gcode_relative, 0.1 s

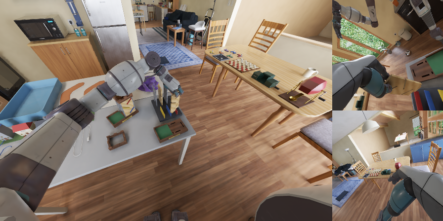R 338 -593 607, 72 31 -61, 36 -93 -5, 119, tips 21 -14 152, 30 130 154, 6 130 155. L 693 -112 256, 28 -34 -90, 73 68 -3, 3, tips 21 -47 153, 30 -69 154, 6 -70 154. Base. Head -4 48. Camera 127 -6 731, 66 -5 -75, -8 -100 0

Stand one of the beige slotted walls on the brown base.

T2 G91 G1 X-13.0 Y1.2 Z-7.0 A0.3 B-0.5 C-4.0 S0.0
